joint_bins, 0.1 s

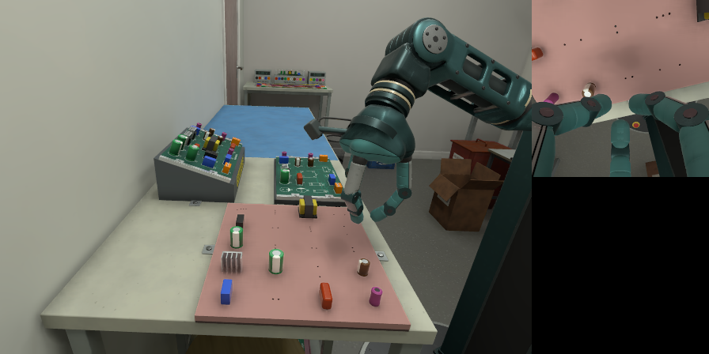R joints 22 -5 120 26 -83 142, 384 -74 871, 0 0 -100, -94 -33 0, 20, tips 0 -19 152, 16 9 152, -15 9 152. Torso joints 735. Base. Camera 696 234 1100, -38 -83 -40, -91 41 3

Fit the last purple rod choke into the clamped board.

112 131 123 121 135 138 34 128 128 128 128 128 128 128 128 128 128 128 128 128
